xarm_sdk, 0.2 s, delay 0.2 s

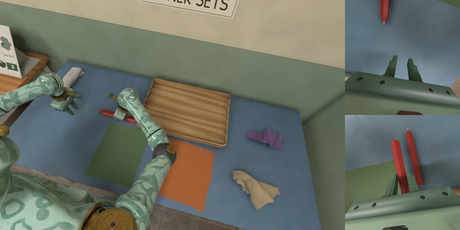R 539 7 82, -1 42 -91, 100 0 -1, 24. L 505 239 97, 2 -1 -100, -100 0 -2, 28. Base. Camera 136 -342 874, 53 8 -85, 24 -97 5
right.set_servo_cartesian([539.3, 7.3, 82.4, -179.5, -24.6, 89.7])
right.set_gripper_position(187)
left.set_servo_cartesian([505.0, 239.3, 97.1, -178.9, -0.8, -90.0])
left.set_gripper_position(216)
base.move(0.0, 0.0, 0.0)

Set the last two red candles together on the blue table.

right.set_servo_cartesian([543.5, 64.0, 44.3, -179.5, -24.5, 89.7])
right.set_gripper_position(160)
left.set_servo_cartesian([505.0, 239.4, 97.0, -178.9, -0.9, -90.0])
base.move(0.0, 0.1, 0.0)
